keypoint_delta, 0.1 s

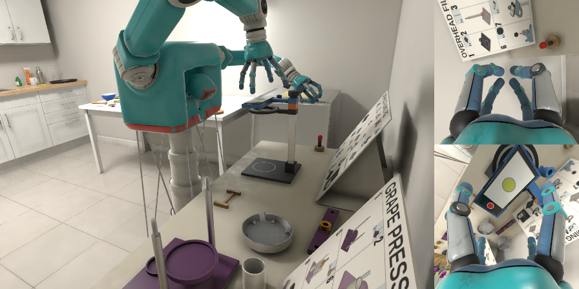R 134 114 844, 13 99 3, 84 -10 -53, 126, tips 0 -73 123, 73 0 123, 0 73 123, -73 0 123. L 403 224 1120, 52 57 -64, -80 60 -11, 18, tips 0 17 120, 15 0 119, 0 -14 119, -15 0 119. Base. Camera 441, -2 34 94, 100 6 0

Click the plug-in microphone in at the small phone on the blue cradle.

R488503456541510500530474494t500500500i499500500m500499500r500500500 L508526478506510517498514511t500506503i507500504m500493504r494500504
